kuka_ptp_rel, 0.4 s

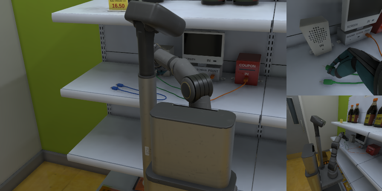R joints -42 10 7 79 -33 60 121, 462 338 51, 33 61 -71, 70 -67 -25, 2, tips 13 29 104, 13 49 105, 5 38 53. Torso joints 299. Base. Camera -855 -177 593, 83 37 -42, 39 -92 -4

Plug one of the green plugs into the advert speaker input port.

PTP_REL {A1 0.32, A2 4.91, A3 -1.26, A4 -8.15, A5 7.19, A6 7.30, A7 16.91}
GRIP(0.2)
